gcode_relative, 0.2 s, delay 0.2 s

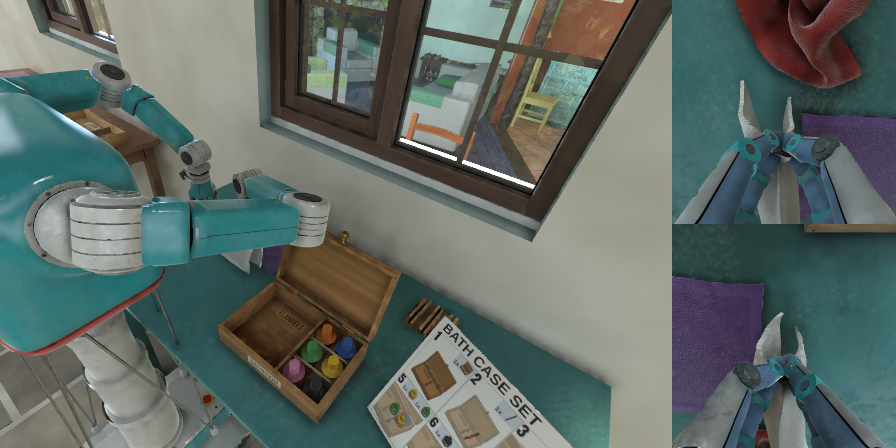R 418 -103 129, 0 1 -100, -71 71 1, 3, tips 0 -4 124, 5 0 127, 0 12 122, -14 0 123. L 422 128 127, 0 0 -100, 69 72 0, 5, tips 0 5 123, 5 0 124, 0 -13 122, -12 0 122. Base. Camera -80 -699 811, 67 42 -61, 59 -80 10

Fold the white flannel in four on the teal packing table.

T1 G91 G1 X0.0 Y0.7 Z-2.3 A0.0 B0.0 C0.0 S0.0
T2 G91 G1 X0.4 Y0.4 Z-3.2 A0.0 B0.0 C0.0 S0.0
